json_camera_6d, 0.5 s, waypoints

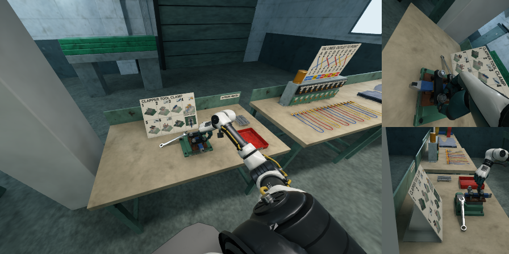R 88 66 814, 5 62 78, -97 -15 18, 14, tips 16 27 124, 16 67 125, 7 44 69, -10 41 60, -22 41 55. Base. Camera 1568, 0 -76 -65
{"arm": {"position": [0.088, 0.066, 0.814], "rotation": [-0.231, 0.769, -0.596, -0.972, -0.151, 0.182], "gripper": 0.014, "thumb": [0.016, 0.027, 0.124], "index": [0.016, 0.067, 0.125], "middle": [0.007, 0.044, 0.069], "ring": [-0.010, 0.041, 0.060], "little": [-0.022, 0.041, 0.055]}, "base": [0.000, 0.000, 0.000]}

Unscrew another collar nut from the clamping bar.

{"arm": {"position": [0.088, 0.066, 0.815], "rotation": [-0.958, 0.189, -0.217, -0.288, -0.621, 0.730], "gripper": 0.014, "thumb": [0.015, 0.026, 0.124], "index": [0.015, 0.067, 0.125], "middle": [0.006, 0.044, 0.073], "ring": [-0.010, 0.040, 0.066], "little": [-0.021, 0.039, 0.059]}, "base": [0.000, 0.000, 0.000]}
